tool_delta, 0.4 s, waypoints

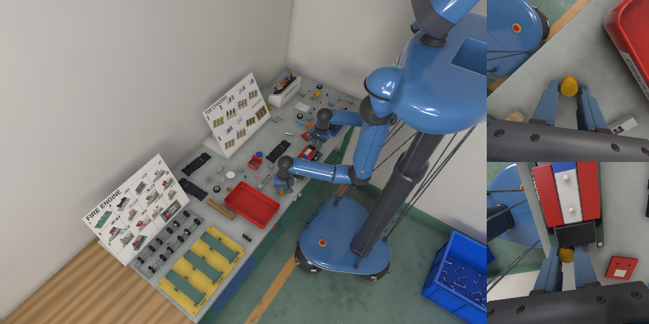R 394 1364 1200, 0 100 0, -80 0 61, 20. L 193 1426 950, 0 100 0, -100 0 -5, 29. Base. Camera 1444, 0 78 62, 100 0 0

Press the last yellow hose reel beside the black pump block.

R500500512500500500480 L500500500500500500471 B500500500
